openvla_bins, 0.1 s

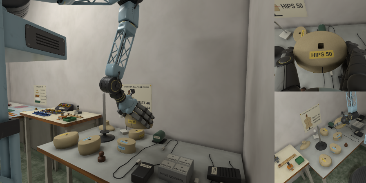R -1 157 853, 46 68 57, 76 4 -65, 152, tips 0 -96 174, 30 88 179, 0 96 176, -30 90 179. Camera 415, 0 -100 -6

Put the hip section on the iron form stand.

109 122 132 128 129 129 255 128 128 128 128 128 128 128 128 128 128 128 128
